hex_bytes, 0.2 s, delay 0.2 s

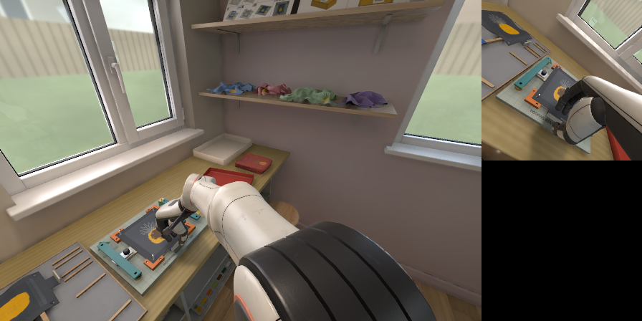R -235 577 452, 1 100 0, -86 0 50, 29, tips 21 41 176, 34 92 178, 9 92 178, -14 57 94, -30 55 84. Base. Camera 1452, 0 49 87, 100 0 0

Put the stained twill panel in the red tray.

8177FF873800800800D1F80581D8008007DF8008007D4801800800800800800800800800800
